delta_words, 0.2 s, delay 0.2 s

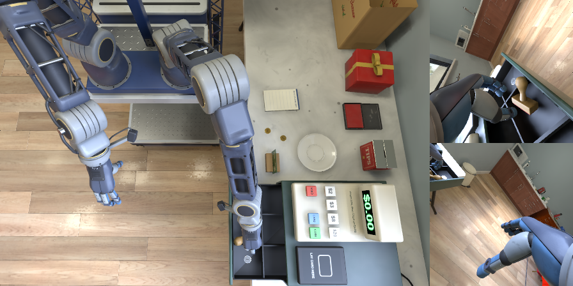R -259 674 62, 0 100 0, -1 0 -100, 81, tips 13 -10 103, 18 89 104, 3 90 105, -11 90 102. L 110 875 -92, 20 98 -2, -2 2 100, 36, tips 13 -15 105, 20 -64 105, 5 -64 105, -8 -34 55. Camera 974, -1 97 24, 100 1 0

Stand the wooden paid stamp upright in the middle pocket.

R right 0 tipaway 0 L left 39 down 11 near 21 tipaway 1 ccw 5 tipleft 2 open 7t500504500i500497500m500496500r500500500
